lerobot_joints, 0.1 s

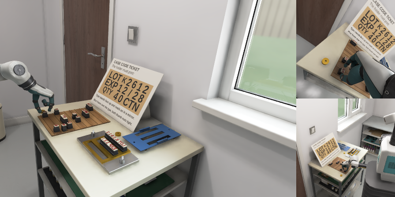R joints -12 4 104 -11 -58 25, 376 -283 45, 0 0 -100, 94 -34 0, 13, tips 15 27 125, 15 68 126, 6 43 74, -10 40 66, -22 40 59. Torso joints 461. Base. Camera -184 -1095 458, 85 42 -33, 48 -87 11
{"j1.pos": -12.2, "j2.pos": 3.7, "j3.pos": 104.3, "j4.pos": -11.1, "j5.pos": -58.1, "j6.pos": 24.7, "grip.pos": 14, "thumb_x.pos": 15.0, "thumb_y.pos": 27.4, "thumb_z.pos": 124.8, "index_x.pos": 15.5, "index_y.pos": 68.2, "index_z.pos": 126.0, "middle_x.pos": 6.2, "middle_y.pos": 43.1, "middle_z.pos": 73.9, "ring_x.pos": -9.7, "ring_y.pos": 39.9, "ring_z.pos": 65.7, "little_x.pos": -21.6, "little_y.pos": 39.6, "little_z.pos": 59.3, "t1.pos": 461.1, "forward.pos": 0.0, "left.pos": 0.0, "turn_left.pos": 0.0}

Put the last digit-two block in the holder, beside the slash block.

{"j1.pos": -12.0, "j2.pos": 3.7, "j3.pos": 102.3, "j4.pos": -11.6, "j5.pos": -56.3, "j6.pos": 25.5, "grip.pos": 5, "thumb_x.pos": 15.0, "thumb_y.pos": 31.4, "thumb_z.pos": 123.8, "index_x.pos": 15.5, "index_y.pos": 63.2, "index_z.pos": 125.0, "middle_x.pos": 6.4, "middle_y.pos": 43.2, "middle_z.pos": 73.5, "ring_x.pos": -9.8, "ring_y.pos": 39.8, "ring_z.pos": 65.7, "little_x.pos": -21.4, "little_y.pos": 39.6, "little_z.pos": 59.3, "t1.pos": 461.1, "forward.pos": -0.1, "left.pos": 0.0, "turn_left.pos": 0.0}
